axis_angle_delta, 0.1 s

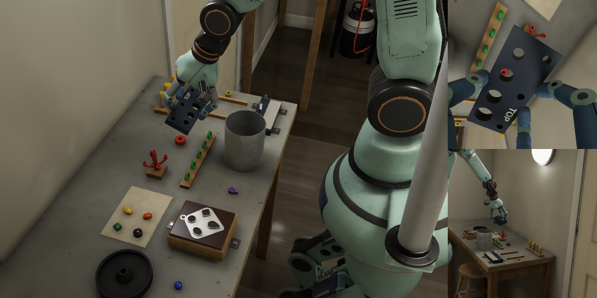R 424 20 187, 38 2 -92, 92 0 38, 52, tips 0 -53 146, 19 15 144, -20 15 144. Base. Camera 91 719 783, 22 -68 -69, -95 -32 1

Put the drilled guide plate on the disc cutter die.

position: -2.9 -5.1 0.2; rotation: -0.80 0.59 -0.15 3.4; gripper: 3.7; thumb: 0.0 3.4 -0.8; index: -0.1 -2.0 -0.5; middle: 0.2 -2.0 -0.6
